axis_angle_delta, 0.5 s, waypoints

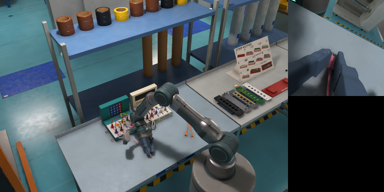R 404 223 19, -81 19 -55, 8 97 22, 12. Base. Camera -483 817 1347, 65 -42 -63, -57 -82 -3

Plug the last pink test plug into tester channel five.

position: -5.0 0.8 0.0; rotation: -0.49 0.83 -0.27 0.3; gripper: 1.0
base: 0.0 0.0 0.0
